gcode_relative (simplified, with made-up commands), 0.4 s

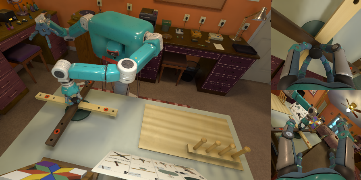R 373 -311 1114, 57 82 -7, 82 -57 -8, 126, tips 0 -73 123, 72 0 123, 0 72 123, -72 0 123. L 533 36 906, 0 1 -100, -17 99 1, 33, tips 0 23 123, 23 0 122, 0 -23 122, -23 0 123. Base. Camera 802 525 1510, -63 -29 -72, -49 87 8

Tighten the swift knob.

T2 G91 G1 X-0.2 Y0.2 Z-1.2 A-0.1 B0.6 C-33.1 S17.9
